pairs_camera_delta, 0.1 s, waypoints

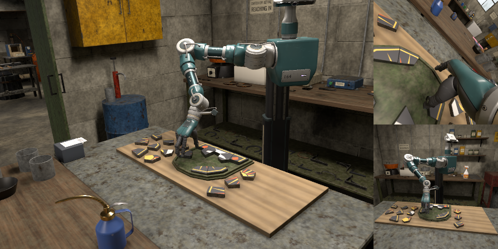R 9 116 1374, 5 95 32, -66 27 -70, 96, tips 15 -10 124, 23 100 126, 6 105 126, -10 40 66, -21 39 59. Base. Camera 636, -6 -95 -32

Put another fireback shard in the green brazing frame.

position x=-33 y=-10 z=+34 rotation rx=+0.9 ry=+13.1 rz=+4.6 thumb thumb_x=+0 thumb_y=+0 thumb_z=+0 index index_x=+0 index_y=+4 index_z=-2 middle middle_x=+0 middle_y=-1 middle_z=+0 ring ring_x=+0 ring_y=+0 ring_z=+0 little little_x=+1 little_y=+0 little_z=+0 | base forward=+0 left=+0 turn_left=+0.0
